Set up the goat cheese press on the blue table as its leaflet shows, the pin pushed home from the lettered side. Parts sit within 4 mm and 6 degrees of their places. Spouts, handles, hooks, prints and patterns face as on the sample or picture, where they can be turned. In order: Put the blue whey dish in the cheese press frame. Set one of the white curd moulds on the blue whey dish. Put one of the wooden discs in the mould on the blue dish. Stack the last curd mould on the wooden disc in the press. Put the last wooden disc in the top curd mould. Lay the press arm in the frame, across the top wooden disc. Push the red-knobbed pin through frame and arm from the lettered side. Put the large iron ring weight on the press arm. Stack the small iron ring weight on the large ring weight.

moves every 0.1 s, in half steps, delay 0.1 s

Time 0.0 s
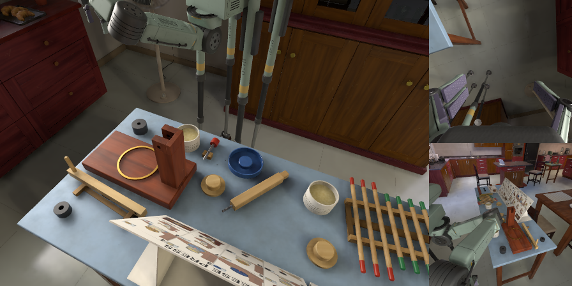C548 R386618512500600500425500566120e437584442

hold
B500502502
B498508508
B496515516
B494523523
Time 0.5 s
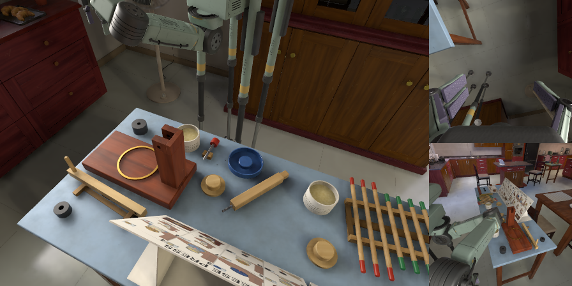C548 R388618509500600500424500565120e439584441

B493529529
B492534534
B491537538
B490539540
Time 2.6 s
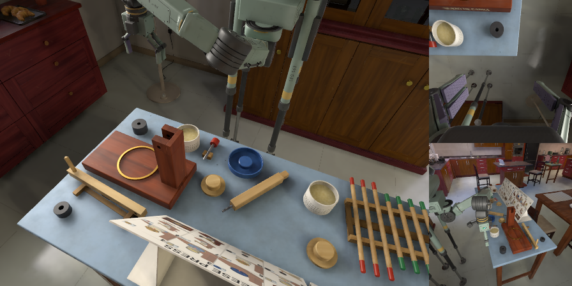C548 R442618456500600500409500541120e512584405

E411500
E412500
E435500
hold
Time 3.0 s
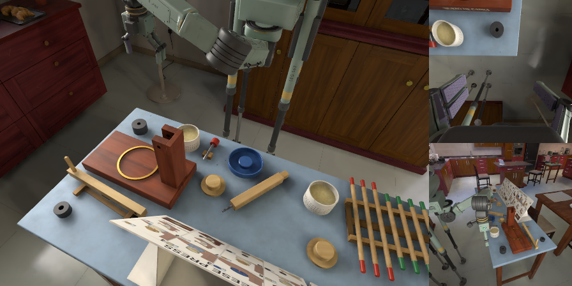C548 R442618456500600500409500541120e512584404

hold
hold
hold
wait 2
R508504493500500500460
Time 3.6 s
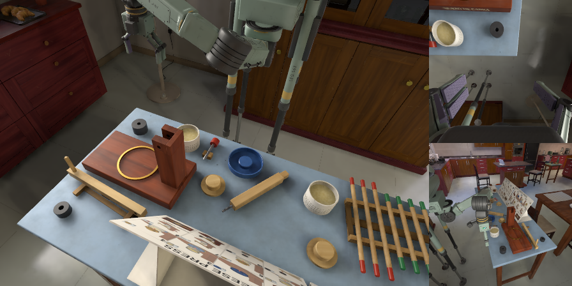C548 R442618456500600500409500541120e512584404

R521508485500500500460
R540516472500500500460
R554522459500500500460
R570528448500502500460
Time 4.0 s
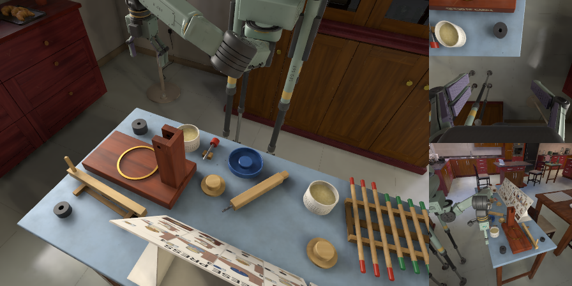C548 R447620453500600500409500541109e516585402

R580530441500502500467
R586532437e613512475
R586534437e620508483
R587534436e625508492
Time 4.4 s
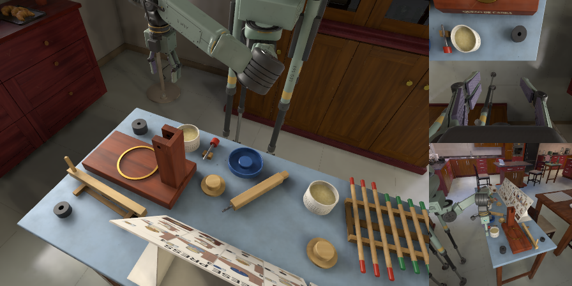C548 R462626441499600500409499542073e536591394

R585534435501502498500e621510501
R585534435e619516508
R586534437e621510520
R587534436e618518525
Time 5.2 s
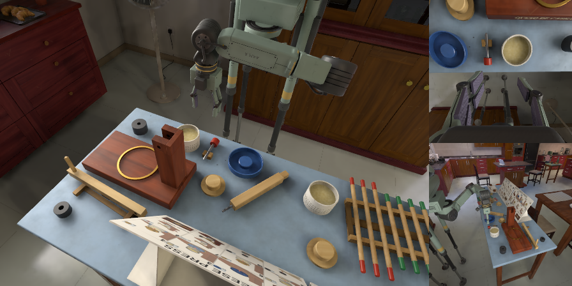C548 R499641414499600500410499543068e587597401

R586534437e584512556
R584532437499502498500e573528549
R580534441e561540542
R565544451e548542534
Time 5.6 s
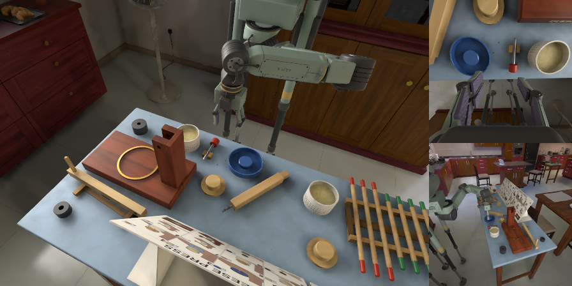C548 R517648400499600501410499544068e606602413

R546550465e532536524
R522546483
R507534494
R500516500
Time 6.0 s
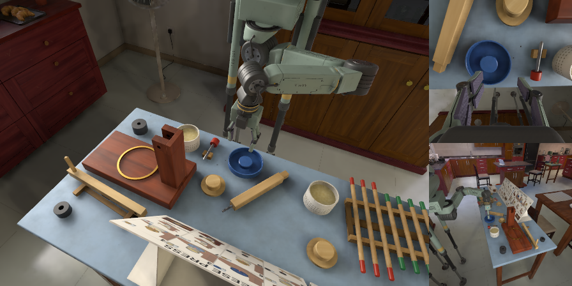C548 R528658393500600501410499544068e614610418

hold
hold
hold
hold
R505506490
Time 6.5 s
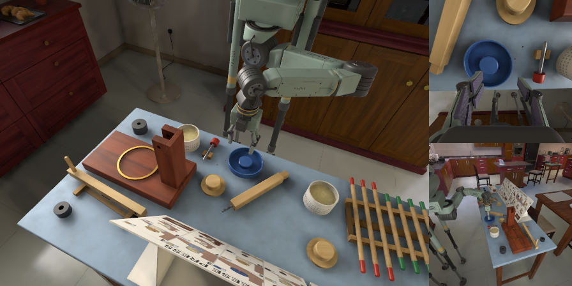C548 R528660393500600500410500544068e614610418

R513512480
R520524469
R523534464
R517544474498500501500
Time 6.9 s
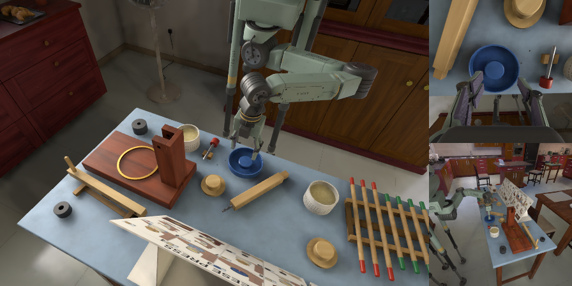C548 R531663388500600501410500544068e615612419

R507546489
R501540498
R500530500
R500516500
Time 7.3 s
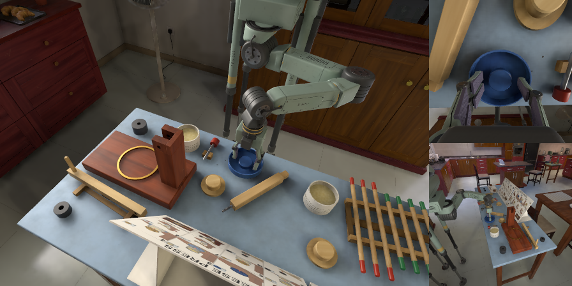C548 R532672385500600500410500544068e616617420

hold
hold
R501500502500500500471
hold
R500500500
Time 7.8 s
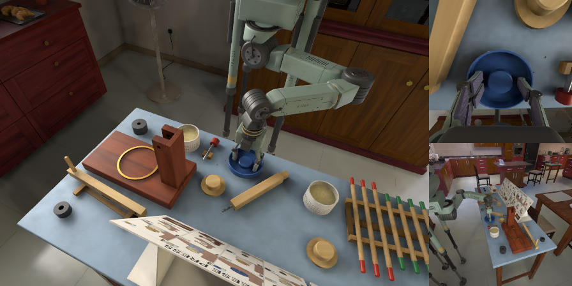C548 R533674385500600500410500544067e616618420

hold
hold
hold
hold
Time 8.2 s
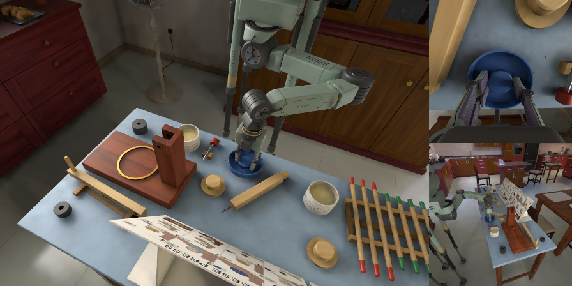C548 R532674385500600500410500544048e616618420

hold
hold
hold
R500486500
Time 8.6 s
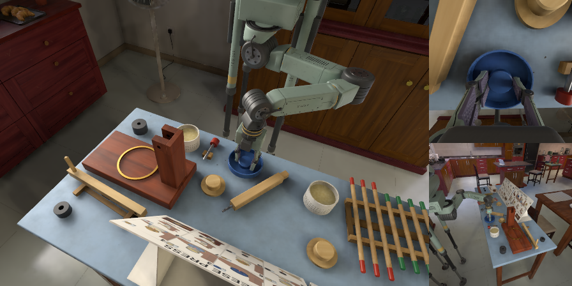C548 R532674385500600500410500544047e616618420

R500472500500498500500
R498452501500496500500
R492434502500496500500
R471424509500494500500
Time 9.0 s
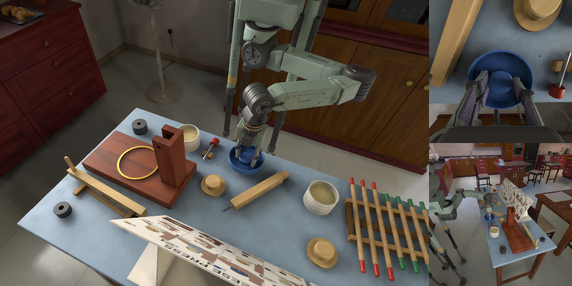C548 R532667385500600500409500543047e616616420

R446428520500490500500
R417446531500490500500
R403466537500490500500
R396480537500492500500
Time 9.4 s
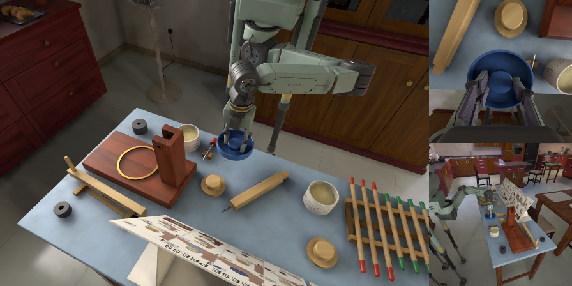C548 R519654390500600500407500537047e608606413

R394484538500492500500
R393486534501492502500
R392484528501490502500
R391486518501490502500
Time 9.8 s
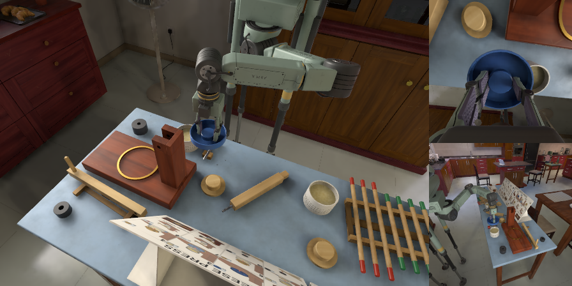C548 R497650398500600500405500531047e589599401

R386490509500490500500
R388494496498490501500
R389496483499490502500
R393500469499490502500
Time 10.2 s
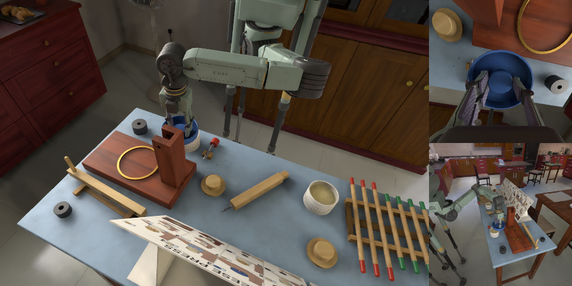C548 R472649399501600500403501523047e565595394

R398504457501490502500
R399506447498490501500
R407510440498492501500
R425520443499492502500
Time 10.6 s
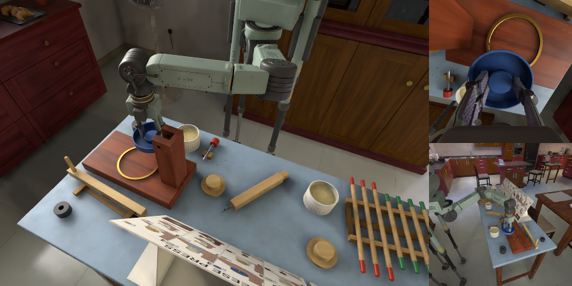C548 R451650390501600500401501516047e543596392

R443530450499492502500
R470532469
R489530484498496501500
R500518494498498501500
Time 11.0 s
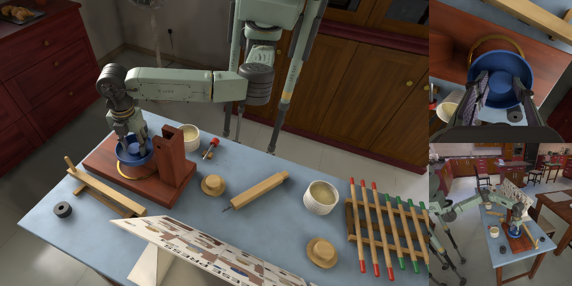C548 R440656382500600500401500512047e530600393

hold
hold
R502504493
R502512487
R503518482
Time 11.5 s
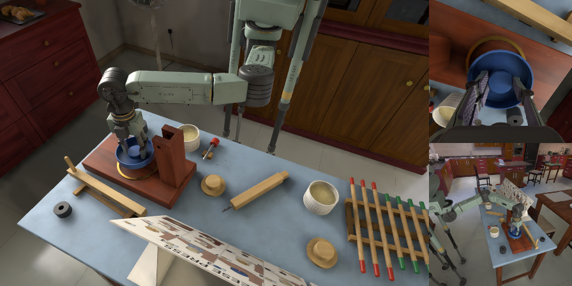C548 R440658381500600500401500511047e530601392

R502518485
R502518491
R499516496500500500515
R500510500
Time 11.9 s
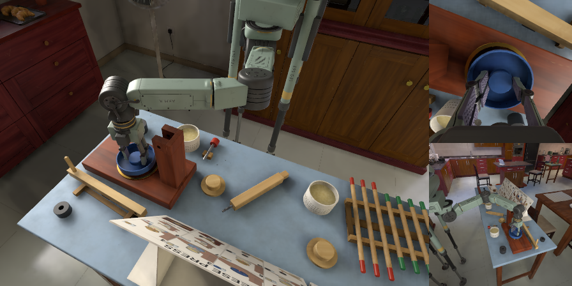C548 R441662378500600500401500511048e530603392

hold
hold
hold
hold
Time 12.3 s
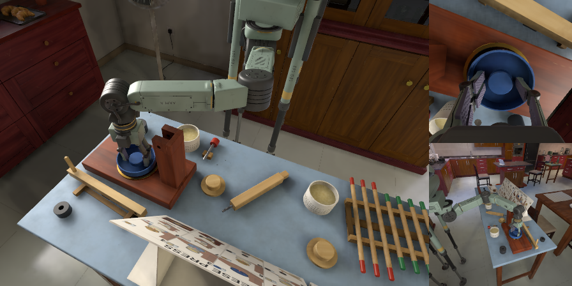C548 R441663378500600500401500511062e530604392

hold
hold
R500498500
R498494501500500500476
hold
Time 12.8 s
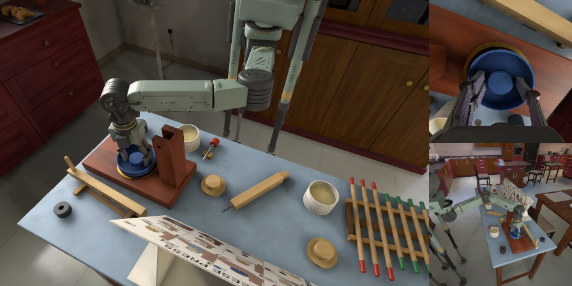C548 R441663378500600500401500511063e530604392

hold
hold
hold
R500500500
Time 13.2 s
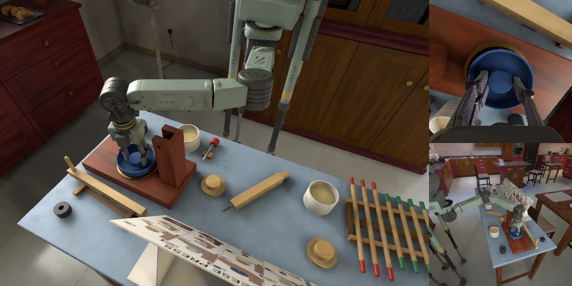C548 R441662378500600500401500511048e530604392

hold
hold
hold
R502494499
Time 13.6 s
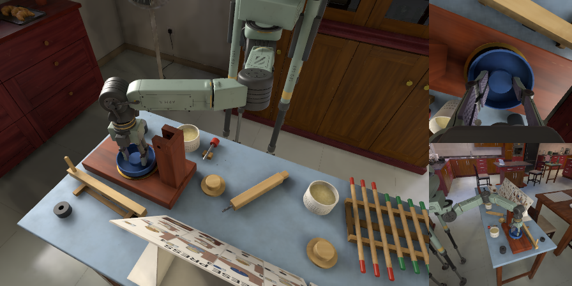C548 R441662378500600500401500511048e530604392

R504490499
R507488496
R509492495
hold
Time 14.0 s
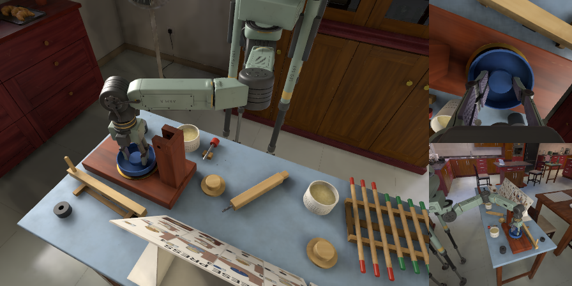C548 R441661378500600500401500511048e531603392

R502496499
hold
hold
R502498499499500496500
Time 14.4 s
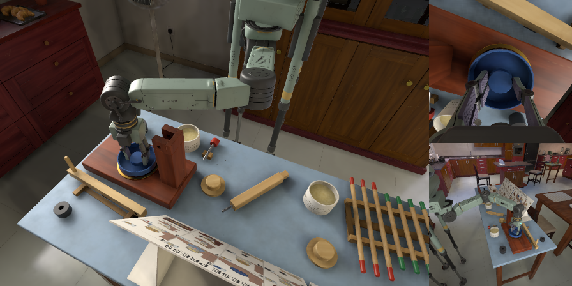C548 R442661378500600500401500511048e531603392

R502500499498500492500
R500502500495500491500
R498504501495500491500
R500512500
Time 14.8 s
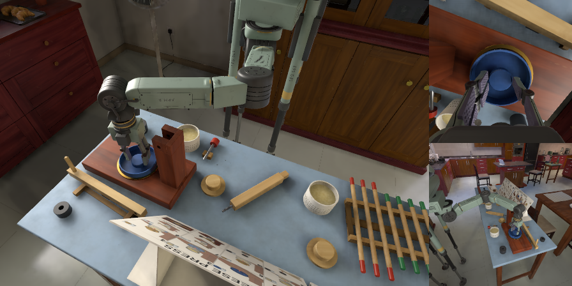C548 R442661378504600498401504511049e529602392

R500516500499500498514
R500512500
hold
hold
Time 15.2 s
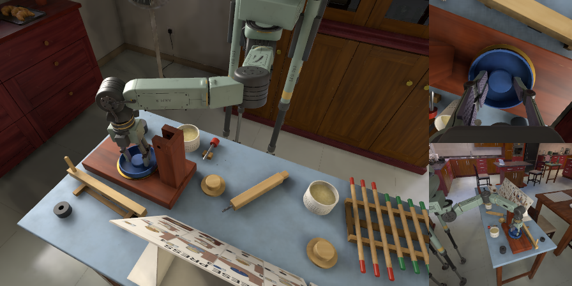C548 R442663378507600497401507511055e527602392

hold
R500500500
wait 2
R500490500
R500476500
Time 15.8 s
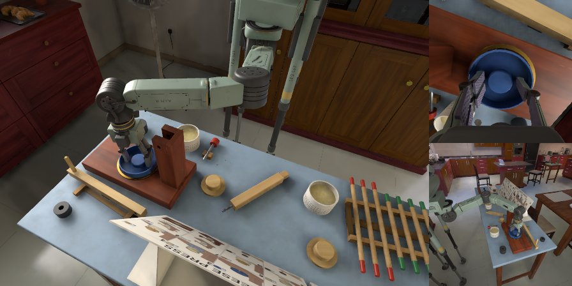C548 R442663378507600497401507511063e528603392

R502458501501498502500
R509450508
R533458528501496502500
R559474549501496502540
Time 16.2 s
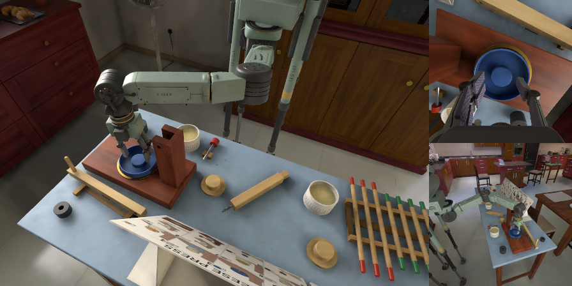C548 R443656378506600497401506510063e529599393

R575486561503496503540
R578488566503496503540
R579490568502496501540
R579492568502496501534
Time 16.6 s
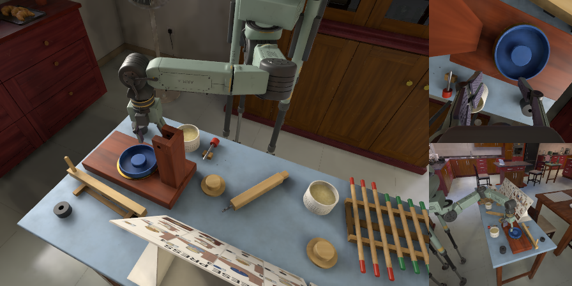C548 R457651390503600498400503507074e545595392

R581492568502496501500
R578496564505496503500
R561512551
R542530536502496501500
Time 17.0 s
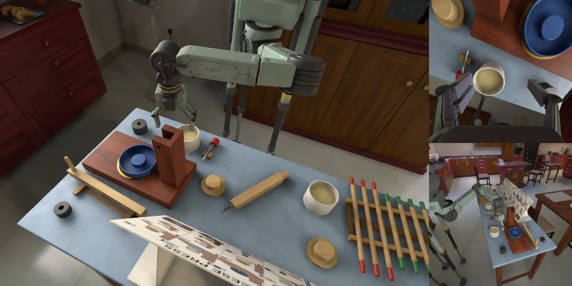C548 R473650404501600498400501504107e563593394

R523534520
R509528508
R501516502502500499500
hold
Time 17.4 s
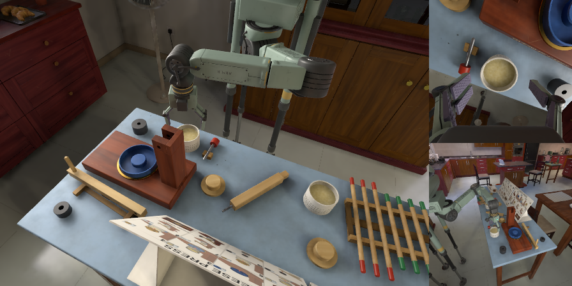C548 R479656409500600499400500502108e568595395

R500500500
hold
R500502500
R502508499
R502518501
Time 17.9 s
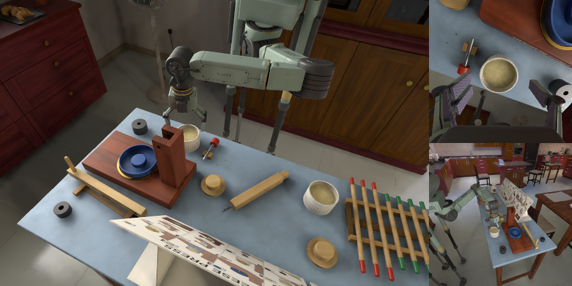C548 R479656409500600500400500502108e568596395

R504528501e504506499
R504536501e506508498
R502538501
R501536502
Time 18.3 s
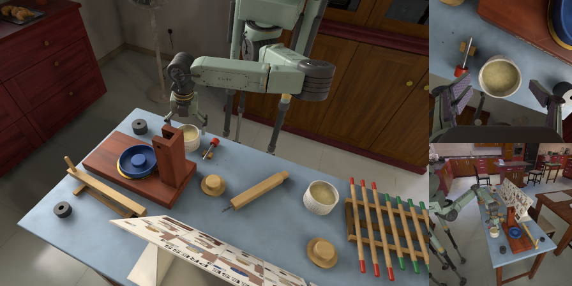C548 R480662409500600500400500502108e569597394

R500530500
R500522500
R500512500
hold
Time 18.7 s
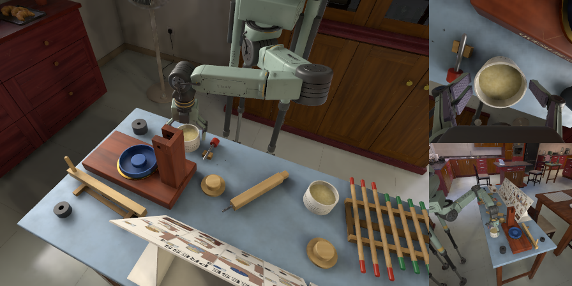C548 R480668409500600500400500502108e569600393

hold
R500498500500500500476
hold
R500500500
hold
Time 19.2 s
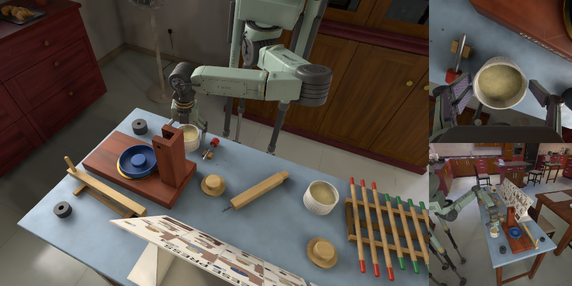C548 R480669409500600500400500502104e569600393

hold
hold
hold
hold
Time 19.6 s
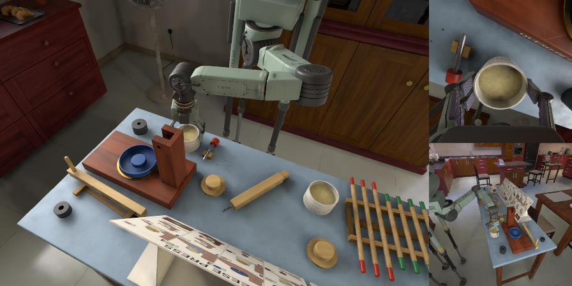C548 R480669409500600500400500502089e569600393

R500500500500500500490
hold
hold
hold
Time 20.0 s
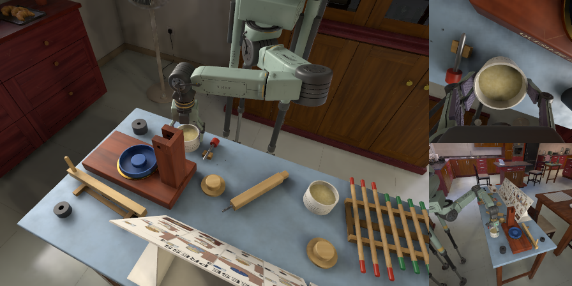C548 R480669409500600500400500502089e569600393

hold
R500488500
R500472500500498500500
R500450500500496500500
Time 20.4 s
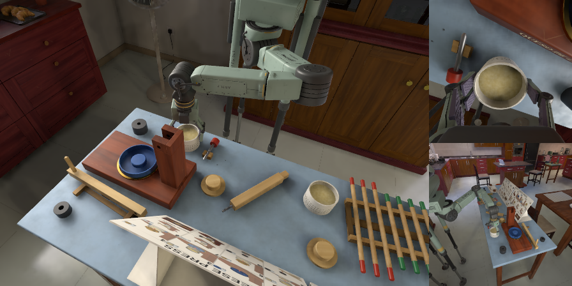C548 R480668409500600500400500502089e569600393

R498434499500496500500
R483422484500494500500
R464424469500492500500
R439442449500492500500
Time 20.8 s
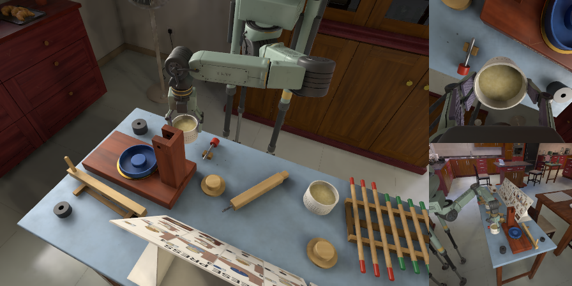C548 R478654407500600500400500498089e568594395

R423468437498492501500
R414478430498492501500
R416480429498492501500
R416478429499494502500
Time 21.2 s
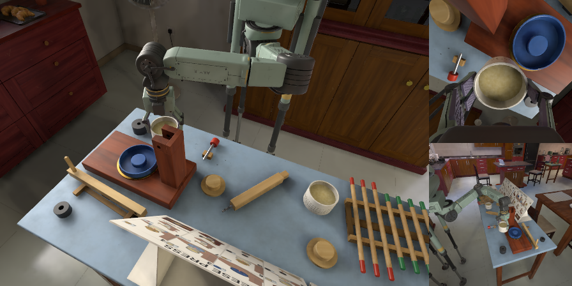C548 R462646394501600501400501492089e554591393

R417482431499494502500
R425494439498492501500
R441510451498492501500
R466522469
